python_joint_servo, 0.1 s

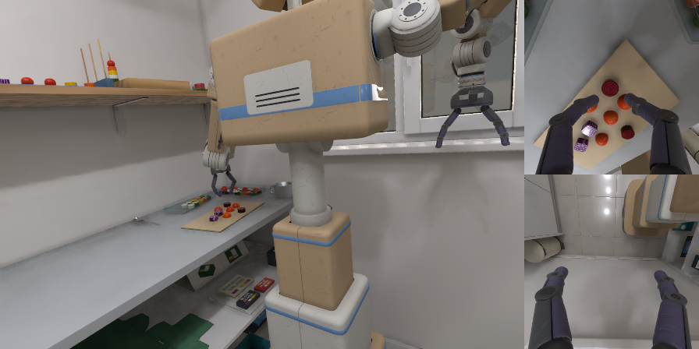R joints -31 128 14 139 -51 5 66, 248 -382 262, 0 0 -100, 0 100 0, 126, tips 0 -74 146, 0 74 147. L joints -3 19 31 94 65 -114 49, 208 549 77, 4 -3 -100, 80 -60 5, 37, tips 0 27 146, 0 -27 147. Torso joints 692. Base. Camera -714 -370 381, 79 59 -18, 58 -81 -12
right.servo_j([-0.549, 2.238, 0.246, 2.418, -0.894, 0.092, 1.150])
right.gripper.move(0.126)
right.move_thumb(0.000, -0.074, 0.146)
right.move_index(0.000, 0.074, 0.147)
left.servo_j([-0.056, 0.339, 0.536, 1.646, 1.135, -1.982, 0.860])
left.gripper.move(0.037)
left.move_thumb(0.000, 0.027, 0.146)
left.move_index(0.000, -0.027, 0.147)
torso.move(0.692)
base.move(0.000, 0.000, 0.000)

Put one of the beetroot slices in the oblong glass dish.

left.servo_j([-0.034, 0.312, 0.558, 1.613, 1.137, -1.941, 0.825])
left.gripper.move(0.044)
left.move_thumb(0.000, 0.031, 0.146)
left.move_index(0.000, -0.031, 0.147)
